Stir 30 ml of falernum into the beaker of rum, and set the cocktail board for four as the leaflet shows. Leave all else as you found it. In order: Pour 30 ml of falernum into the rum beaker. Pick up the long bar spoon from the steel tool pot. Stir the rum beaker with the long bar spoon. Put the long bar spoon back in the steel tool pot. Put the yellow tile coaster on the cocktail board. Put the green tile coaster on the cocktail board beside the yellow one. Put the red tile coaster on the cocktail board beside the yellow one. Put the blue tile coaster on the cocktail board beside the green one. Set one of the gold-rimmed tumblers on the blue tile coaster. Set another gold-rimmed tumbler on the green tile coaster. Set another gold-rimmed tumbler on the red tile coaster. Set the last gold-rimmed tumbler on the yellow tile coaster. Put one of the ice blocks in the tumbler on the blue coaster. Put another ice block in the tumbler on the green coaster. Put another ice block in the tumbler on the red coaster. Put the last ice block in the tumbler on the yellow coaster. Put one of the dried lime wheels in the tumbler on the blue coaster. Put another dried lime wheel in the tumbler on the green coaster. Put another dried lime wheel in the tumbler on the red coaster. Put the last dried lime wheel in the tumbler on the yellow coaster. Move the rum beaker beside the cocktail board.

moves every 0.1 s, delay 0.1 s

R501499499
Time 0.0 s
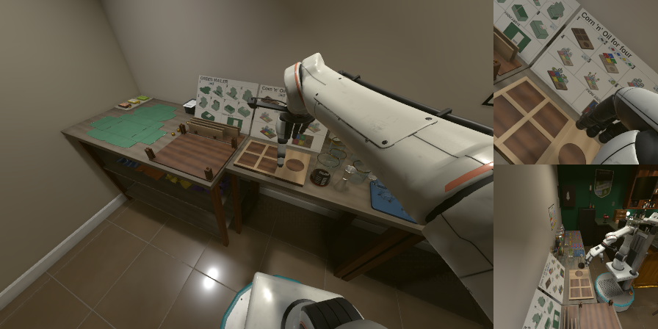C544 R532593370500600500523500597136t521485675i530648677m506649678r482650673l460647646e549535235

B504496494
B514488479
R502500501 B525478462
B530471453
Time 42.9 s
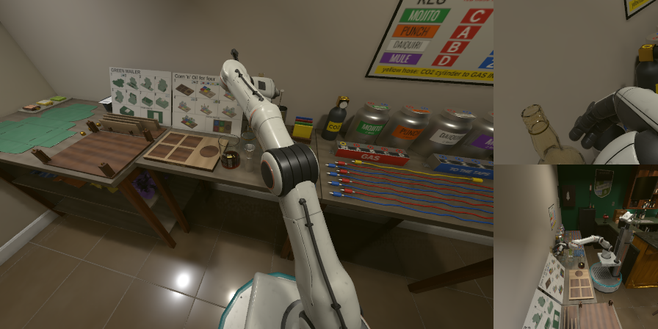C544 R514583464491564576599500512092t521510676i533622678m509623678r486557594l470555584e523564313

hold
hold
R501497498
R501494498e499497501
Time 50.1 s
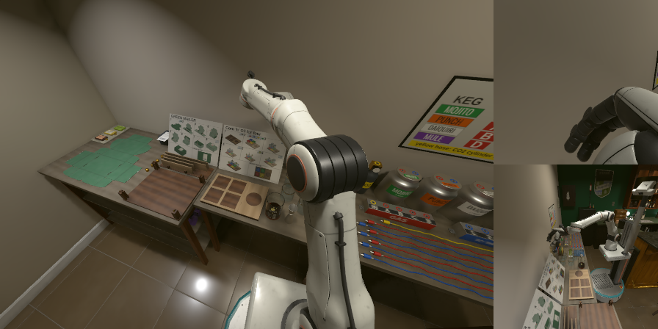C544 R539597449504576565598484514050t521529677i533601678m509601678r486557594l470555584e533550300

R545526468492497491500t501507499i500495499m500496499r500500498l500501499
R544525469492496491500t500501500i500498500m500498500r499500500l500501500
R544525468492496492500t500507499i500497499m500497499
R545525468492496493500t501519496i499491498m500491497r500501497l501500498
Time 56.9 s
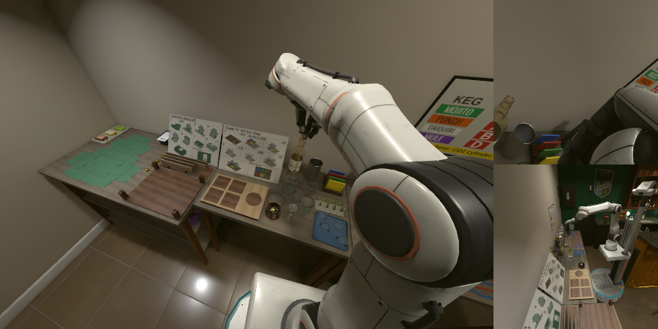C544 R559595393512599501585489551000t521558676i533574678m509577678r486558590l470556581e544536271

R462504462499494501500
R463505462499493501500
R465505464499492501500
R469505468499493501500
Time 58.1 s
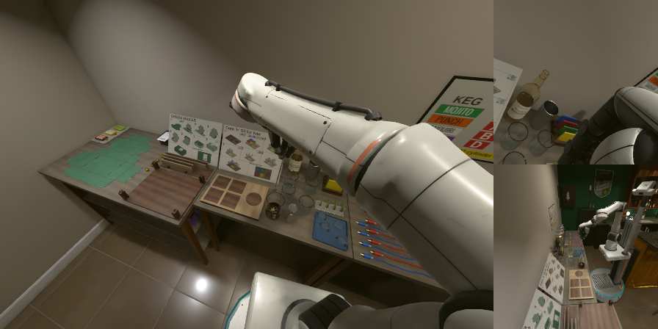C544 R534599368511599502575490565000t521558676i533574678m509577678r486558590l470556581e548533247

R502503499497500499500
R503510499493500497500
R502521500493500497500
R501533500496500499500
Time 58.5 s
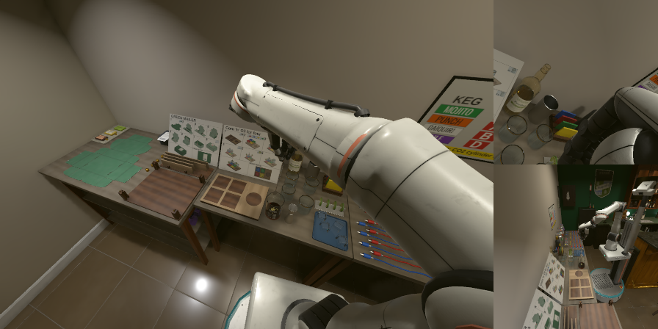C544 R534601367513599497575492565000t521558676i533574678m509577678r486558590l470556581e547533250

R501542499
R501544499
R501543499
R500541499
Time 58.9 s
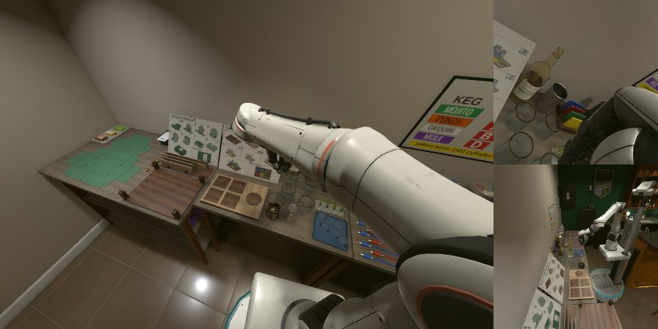C544 R534618367514599492575494566000t521558676i533574678m509577678r486558590l470556581e545533254

R500536499
R501526499
R503514500
R507505504
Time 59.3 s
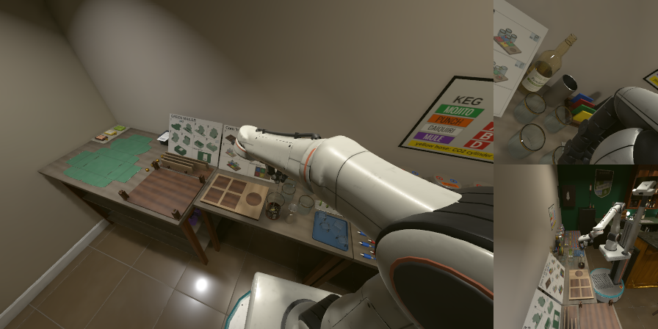C544 R534634367514599493575494566000t521558676i533574678m509577678r486558590l470556581e543534258

R505500508
R496498512
R488499507
R483499496
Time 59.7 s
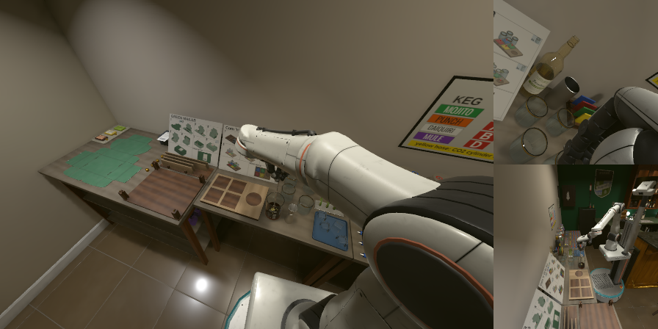C544 R533634371514599493575494566000t521558676i533574678m509577678r486558590l470556581e542534261

R488499484
R496499478
R508499479
R517499485
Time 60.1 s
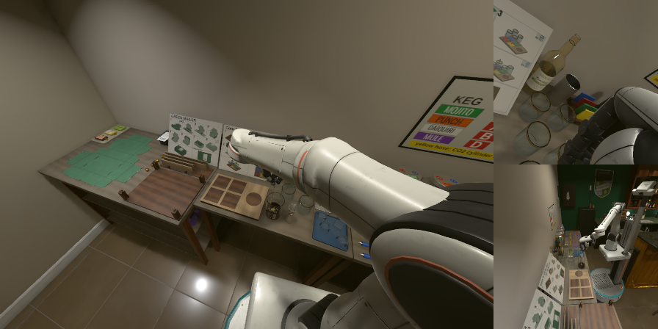C544 R530635366514599493575493566000t521558676i533574678m509577678r486558590l470556581e542534259

R522499495
R522499506
R515500515
R505500521
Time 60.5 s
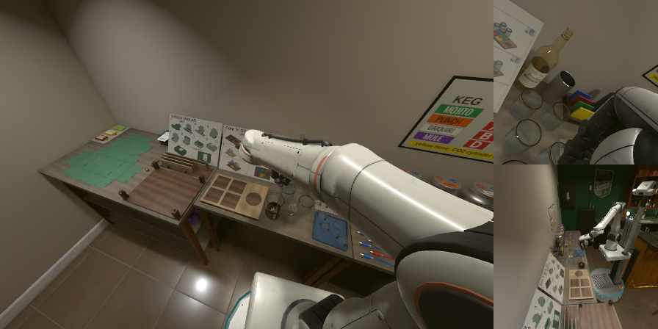C544 R538634365513599493575494566000t521558676i533574678m509577678r486558590l470556581e545533255

R493499519
R484499513
R480499503
R481499492
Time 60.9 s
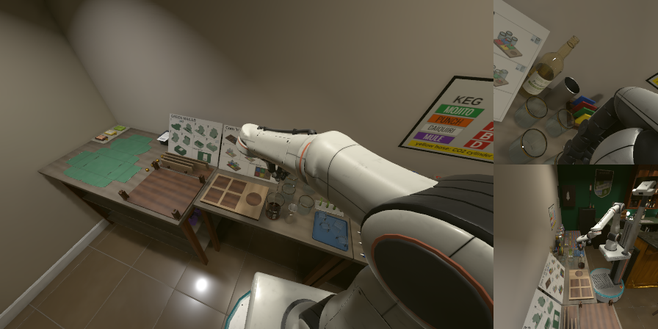C544 R535634371514599493575494565000t521558676i533574678m509577678r486558590l470556581e542534262

R487499483
R496499478
R508499479
R518499485
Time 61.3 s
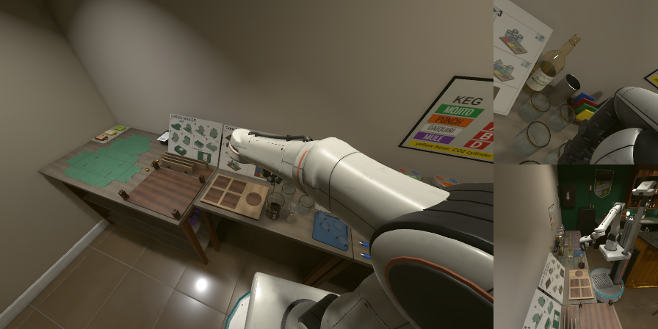C544 R530634366514599493575493566000t521558676i533574678m509577678r486558590l470556581e542534259

R522500495
R521500507
R515499515
R505499520
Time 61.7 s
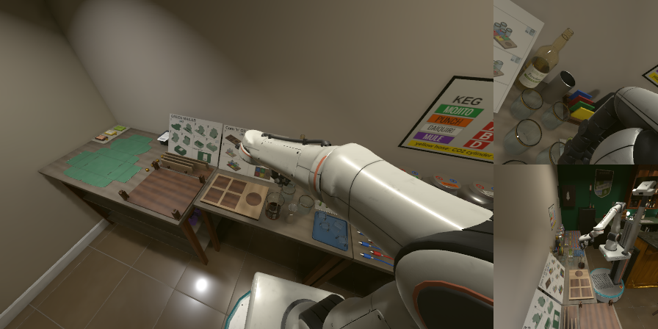C544 R537635364513599493575494566000t521558676i533574678m509577678r486558590l470556581e545533255

R494499519
R484500514
R480499503
R481499492
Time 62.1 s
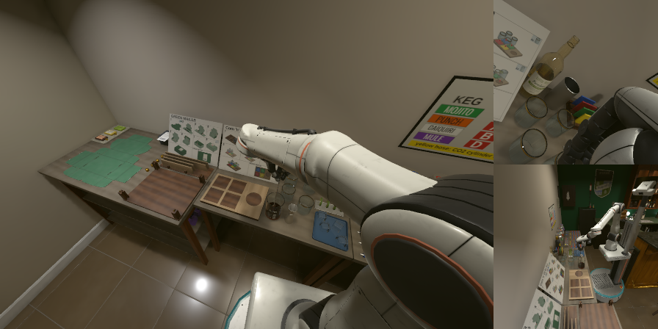C544 R534635372514599493575494565000t521558676i533574678m509577678r486558590l470556581e542534262

R487499483
R497499478
R508499479
R517499485
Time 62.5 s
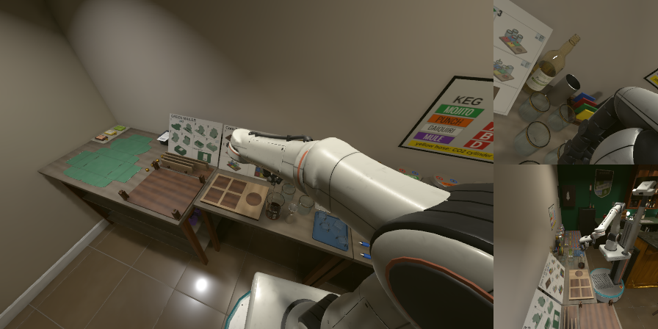C544 R530634366514599493575493566000t521558676i533574678m509577678r486558590l470556581e543534259

R521500495
R521500507
R515499515
R505499521
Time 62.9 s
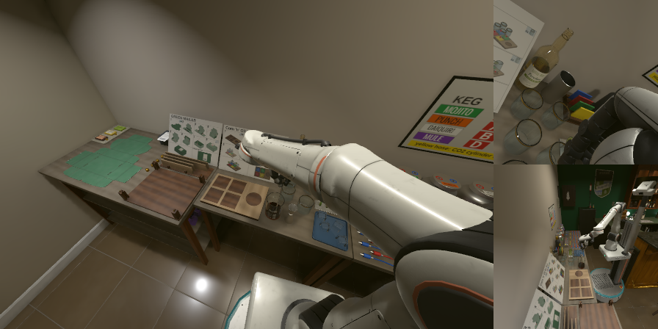C544 R537635364513599493575494566000t521558676i533574678m509577678r486558590l470556581e545533255

R494499519
R485500513
R480499503
R480499492
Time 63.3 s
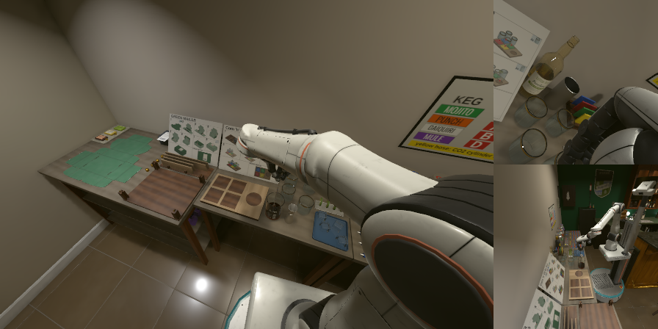C544 R534635371514599493575494565000t521558676i533574678m509577678r486558590l470556581e542534262

R487499484
R497499478
R508499479
R517499485
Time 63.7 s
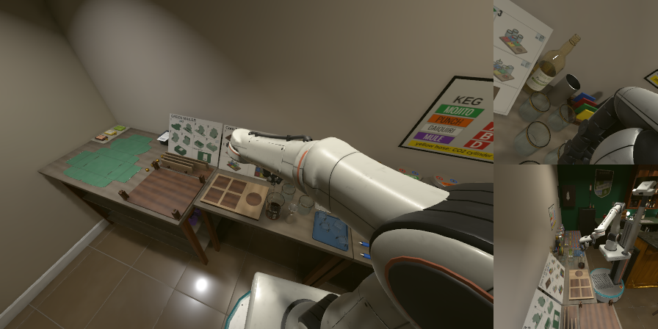C544 R530634365514599494575493566000t521558676i533574678m509577678r486558590l470556581e542534259

R521500495
R521499506
R515499515
R506499521
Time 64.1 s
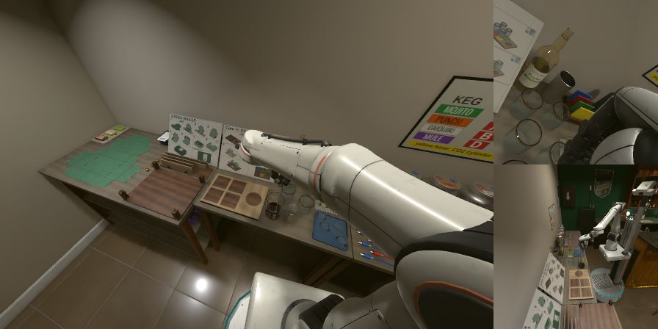C544 R538634365513599493575494566000t521558676i533574678m509577678r486558590l470556581e545533255

R499500518
R499500508
hold
hold
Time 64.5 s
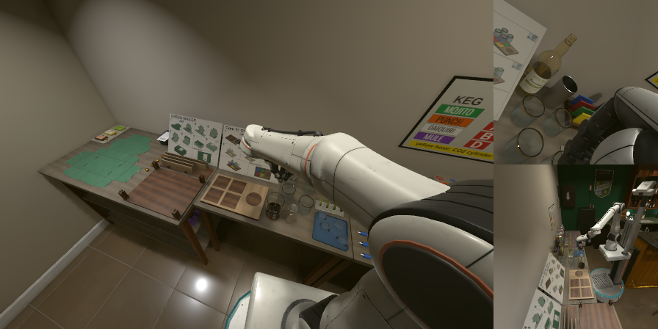C544 R538635370514599492575494566000t521558676i533574678m509577678r486558590l470556581e543534260

hold
hold
R491499503500500499500
R482498505
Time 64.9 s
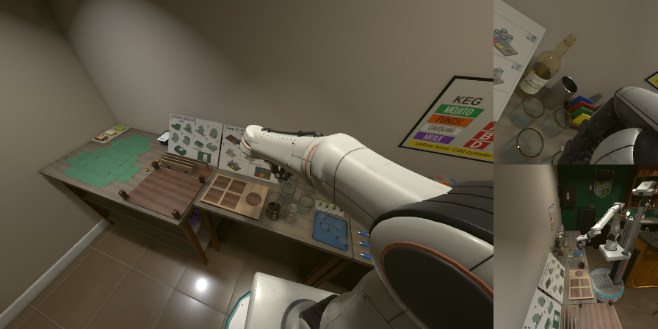C544 R538635371514599493575494565000t521558676i533574678m509577678r486558590l470556581e543534260

R480499498501500499500
R483499488
R492499480
R502499478
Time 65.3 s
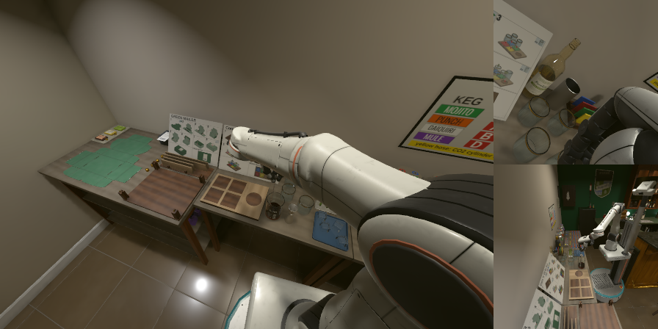C544 R530634369516599494575492565000t521558676i533574678m509577678r486558590l470556581e541534262

R513500482
R521499489
R523499501
R519499511
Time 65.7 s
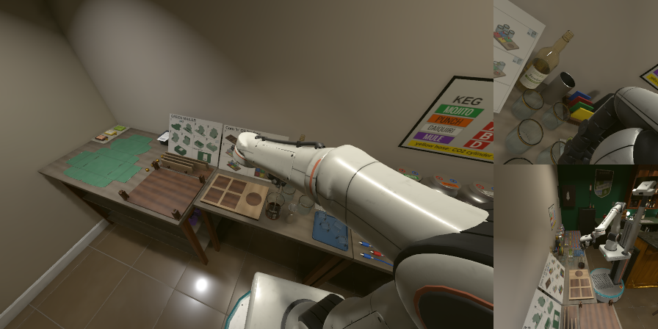C544 R535634363515599494575492566000t521558676i533574678m509577678r486558590l470556581e545533255

R509500518
R499500520
R489499517
R482499509
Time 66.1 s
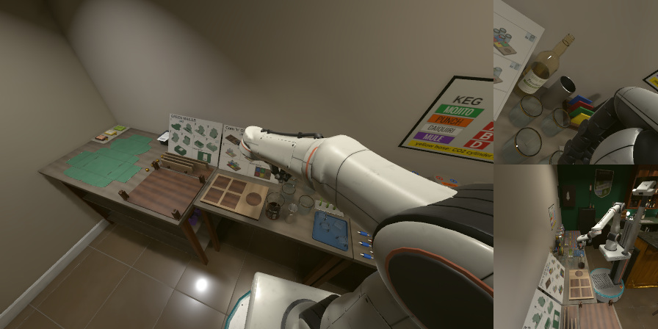C544 R538634370515599493575493565000t521558676i533574678m509577678r486558590l470556581e543534259

R480499498
R482499487500500500500
R491499480
R502500478
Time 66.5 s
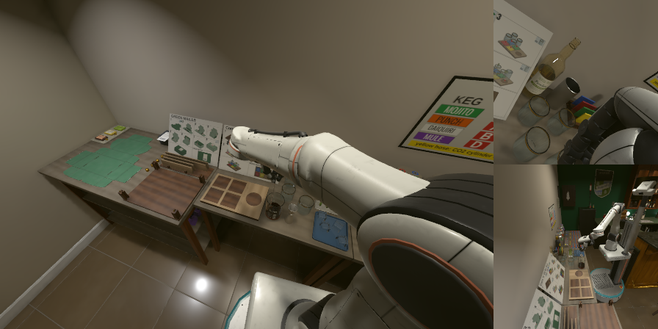C544 R530634368516599494575492565000t521558676i533574678m509577678r486558590l470556581e541534262

R514499482
R521499490
R522499501
R518499510
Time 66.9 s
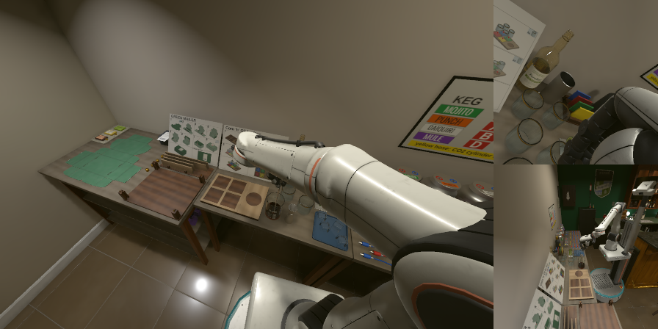C544 R534634363515599494575493566000t521558676i533574678m509577678r486558590l470556581e545533255

R510499518
R500500521
R489500516
R481499509
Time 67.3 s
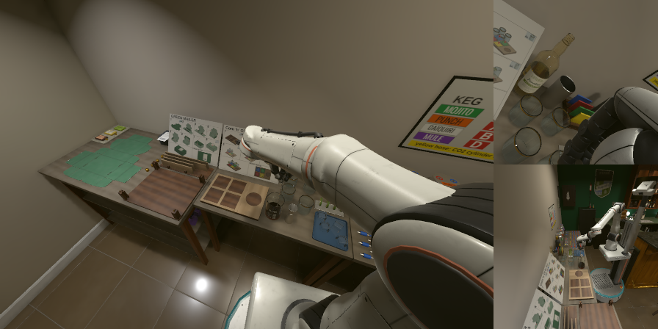C544 R538634370515599493575494565000t521558676i533574678m509577678r486558590l470556581e543534260

R480499497
R483499487
R492499480
R502499479
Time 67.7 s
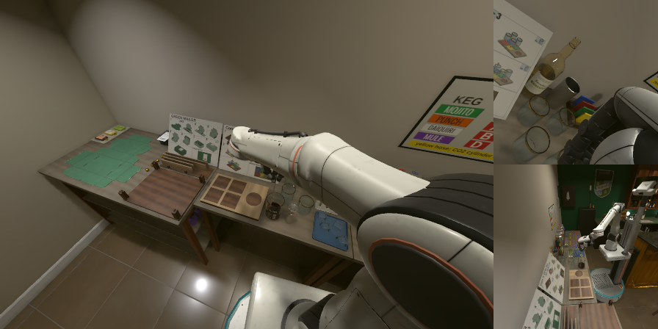C544 R530634368516599493575492565000t521558676i533574678m509577678r486558590l470556581e541534262

R512499486
R518499495
R513500505
R503498511
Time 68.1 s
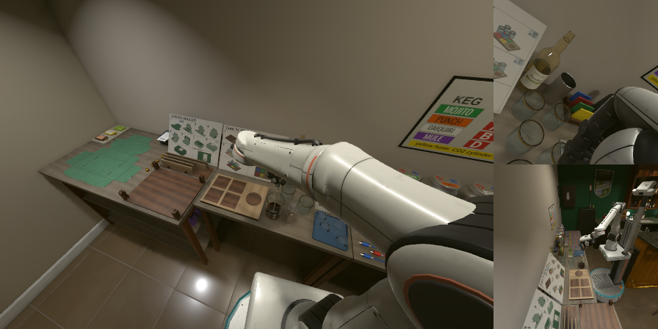C544 R535634364515599494575493565000t521558676i533574678m509577678r486558590l470556581e544534256

R499490509
R499480503
R501467499
R501457499
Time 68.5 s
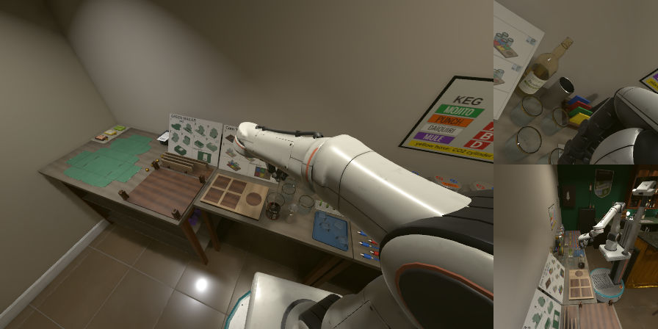C544 R534630367515599493575493565000t521558676i533574678m509577678r486558590l470556581e544534257

R501450499
R501447499
R503448501501501501500
R508452506501503501500
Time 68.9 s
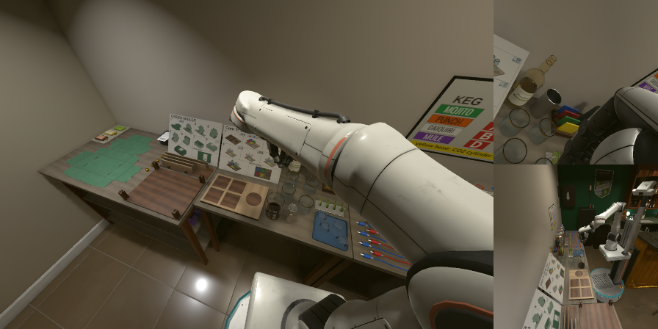C544 R534610367515599494575493565000t521558676i533574678m509577678r486558590l470556581e546533253

R521464517502505501500
R533479528502507501500
R540491534501507500500
R541497535501507499500
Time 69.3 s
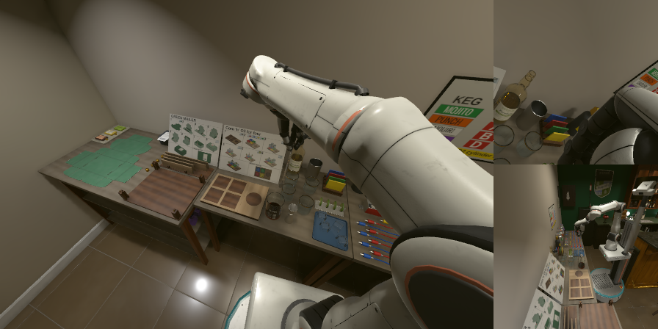C544 R542594374512599496580493560000t521558676i533574678m509577678r486558590l470556581e545533256

R541500535501506499500
R540501534501504499500
R541502533501504499500
R542503533501503499500
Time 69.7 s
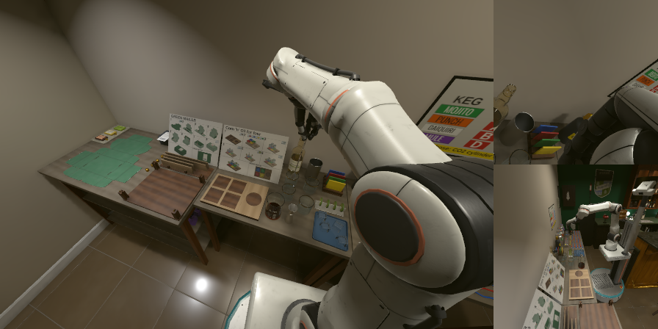C544 R559593390512599494585493553000t521558676i533574678m509577678r486558590l470556581e543536270

R541504533502502499500
R541504533502501499500
R541504532
R541504532
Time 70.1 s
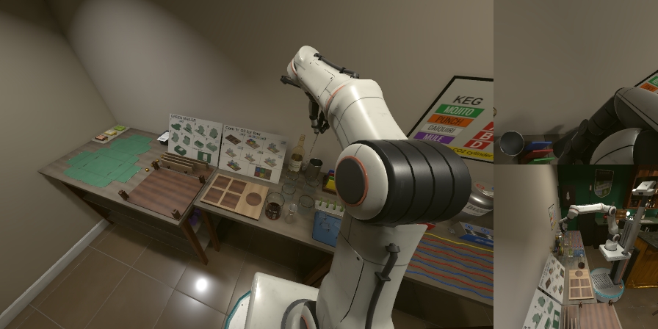C544 R578595407512599493587493550000t521558676i533574678m509577678r486558590l470556581e546540285

R542505532502499499500
R542505531503499499500
R540504529504499500500
R535503526505499500500
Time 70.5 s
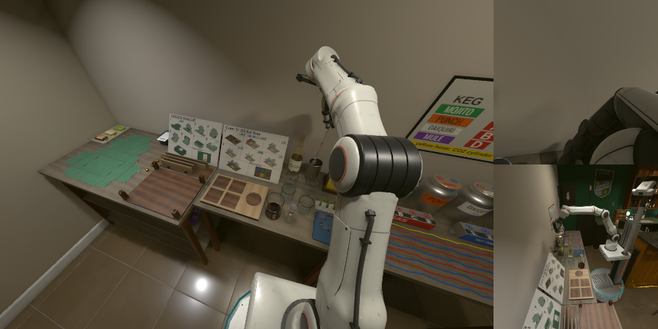C544 R595597421511599494586493550000t521558676i533574678m509577678r486558590l470556581e551549300

R527502520
R517502512504500500500
R508500506
R503499501
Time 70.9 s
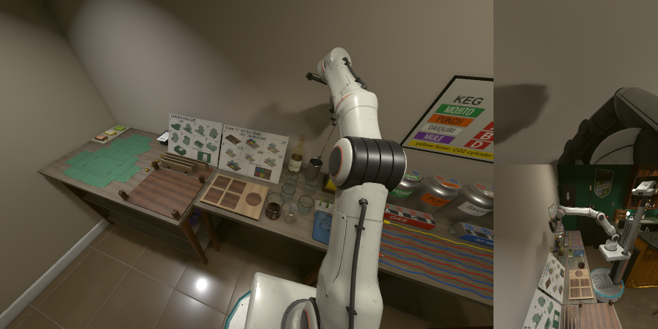C544 R605598429510599499586492551000t521558676i533574678m509577678r486558590l470556581e556555308

hold
hold
hold
hold
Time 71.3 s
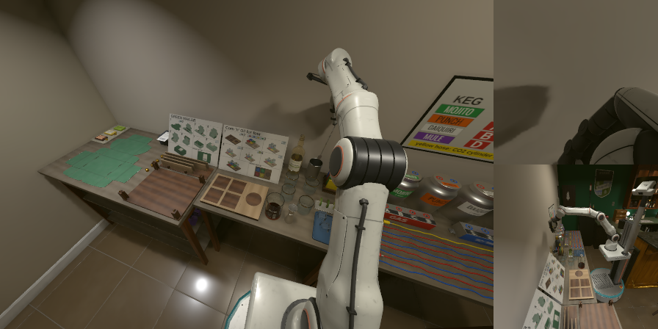C544 R606598429511599500586491551000t521558676i533574678m509577678r486558590l470556581e556555308

R499500499
hold
hold
hold
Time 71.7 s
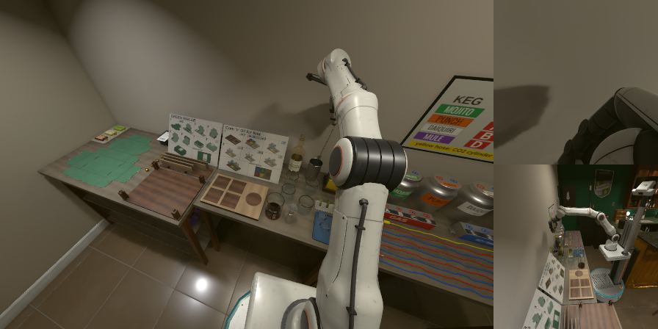C544 R605599430511599500586491551000t521558676i533574678m509577678r486558590l470556581e556555308

R497506500499499500500
R493514502
R493525501500500499500
R495531497502500499500
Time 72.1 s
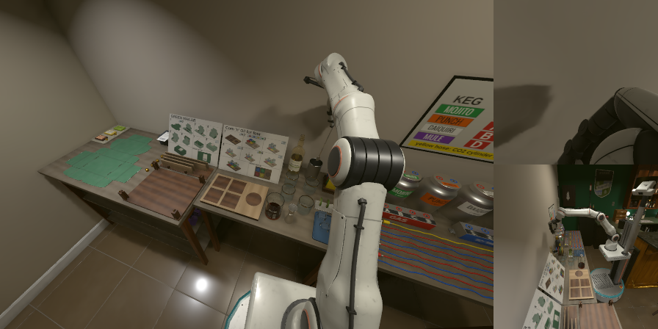C544 R604602430511599499585491551000t521558676i533574678m509577678r486558590l470556581e556556308

R496530491504500499500
R495526485507500498500
R494525482508500498500
R494527481508500498500
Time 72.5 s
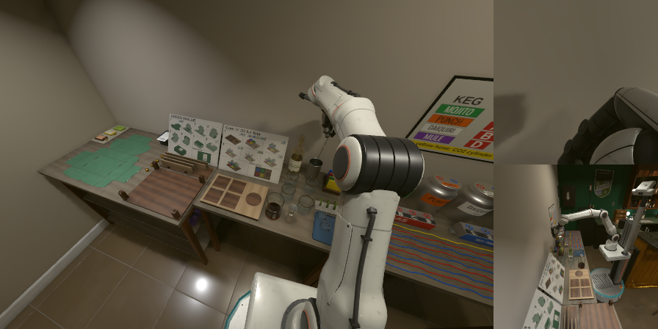C544 R602615428513599504585486551000t521558676i533574678m509577678r486558590l470556581e554550301

R494528483508500498500
R494527484507501498500
R494526484506501499500
R495526485506500499500
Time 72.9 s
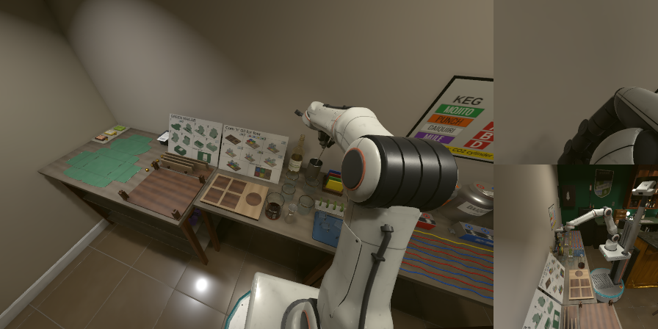C544 R599629420517597517585477548000t521558676i533574678m509577678r486558590l470556581e552544292

R496524487506500498500
R495523488506501499500
R495518490505501499500
R497514492503500499500
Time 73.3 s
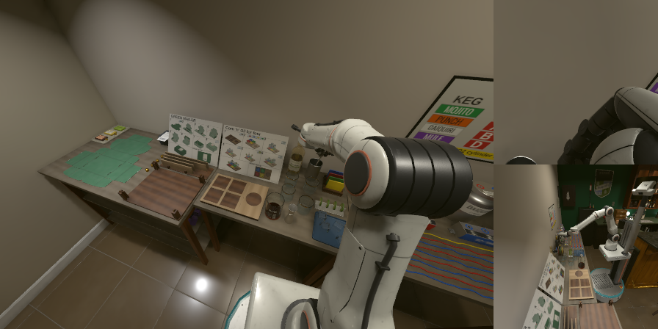C544 R597638416518595525584472546000t521558676i533574678m509577678r486558590l470556581e551542288

R498508496
hold
hold
R501499498
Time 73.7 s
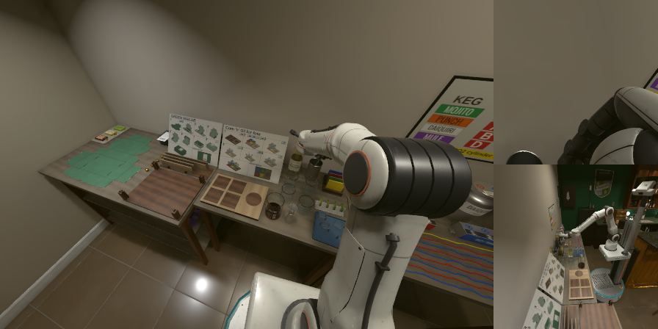C544 R596643415519594528584470545000t521558676i533574678m509577678r486558590l470556581e550542288

R501499498501500500500
Rt500495500i501505500m500504500r500500501l500500501
R500499499t500485501i502514501m500513500r500500503l500499502
Rt500479500i499514499m500519500l500500503
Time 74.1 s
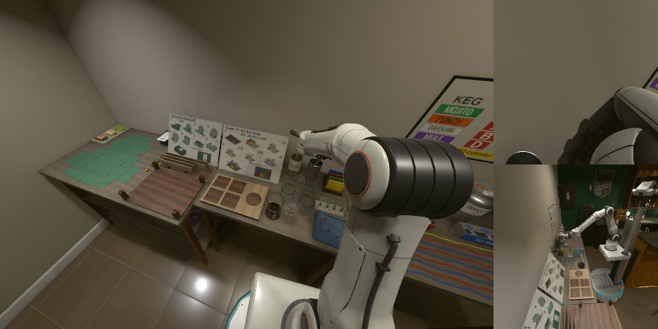C544 R596643415519594528584469545000t521556676i534576678m509579678r486558590l470556582e550542288

Rt500482500i499517500r500500503l500500502
Ri499512500l500500502
hold
hold
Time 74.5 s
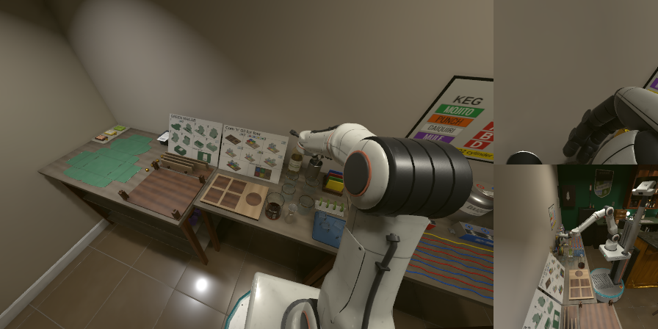C544 R596643415519594528584469545038t521536676i533595678m509597678r486558593l469556584e550542288

hold
hold
hold
hold
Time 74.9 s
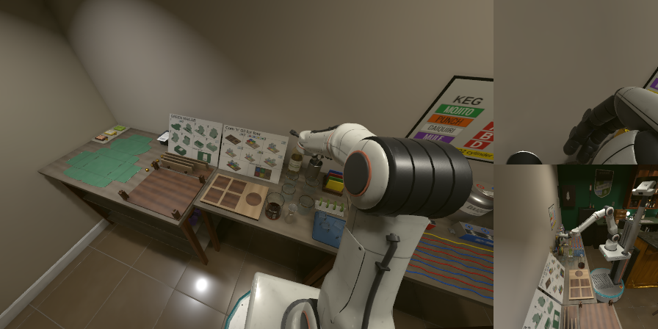C544 R596643415519594528584469545040t521535676i533597678m509597678r486558594l469556585e550542288

hold
hold
hold
hold
